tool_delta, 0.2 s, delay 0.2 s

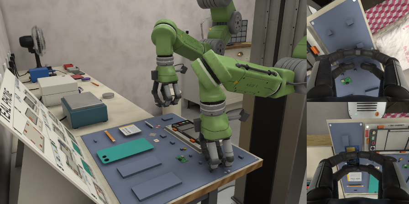R 36 281 784, 0 100 0, 50 0 -87, 0, tips 18 -8 131, 18 8 131, -18 9 131, -18 -8 131. L 153 354 523, 11 99 3, 8 2 -100, 12, tips 18 14 131, 18 -14 131, -18 -14 131, -18 14 130. Base. Camera 359, -1 32 95, 100 4 0

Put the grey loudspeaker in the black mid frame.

R500500500500500500499t500506496i500489493m500490494r500512492 L501500500500500500488t500496496i500509495m500509495r500492496 B500500500
